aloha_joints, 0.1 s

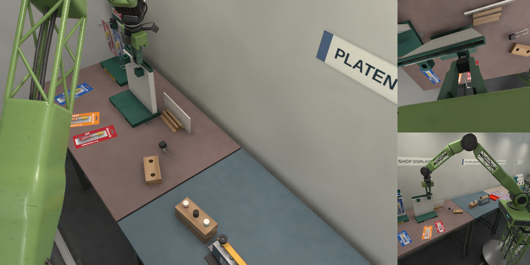R joints 6 49 83 0 49 47, 979 -88 1085, -1 0 -100, -79 -61 0, 22. Torso joints 795. Base. Camera -131 -332 1844, 70 0 -72, 2 -100 1
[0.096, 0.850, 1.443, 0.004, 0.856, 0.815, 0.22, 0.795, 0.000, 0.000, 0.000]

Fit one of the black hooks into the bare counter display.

[0.096, 0.852, 1.444, 0.004, 0.852, 0.815, 0.01, 0.795, 0.000, 0.000, 0.000]
